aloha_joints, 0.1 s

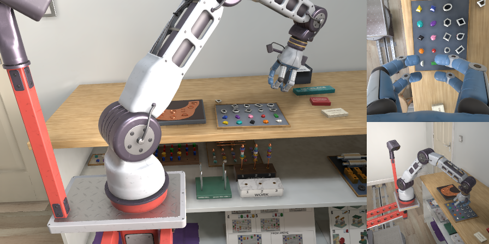R joints 59 36 79 11 82 -59, 654 -462 130, 2 34 -94, 100 -6 0, 24, tips 18 -20 130, 18 20 131, -18 20 131, -18 -20 130. Torso joints 288. Base. Camera -352 -149 518, 89 2 -45, -1 -100 -5
[1.023, 0.633, 1.371, 0.199, 1.432, -1.024, 0.19, 0.018, -0.020, 0.130, 0.018, 0.020, 0.131, -0.018, 0.020, 0.131, -0.018, -0.020, 0.130, 0.288, 0.000, 0.000, 0.000]

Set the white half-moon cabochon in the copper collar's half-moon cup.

[1.029, 0.626, 1.371, 0.198, 1.438, -1.028, 0.20, 0.018, -0.020, 0.130, 0.018, 0.020, 0.131, -0.018, 0.020, 0.131, -0.018, -0.019, 0.130, 0.264, 0.000, 0.000, 0.000]
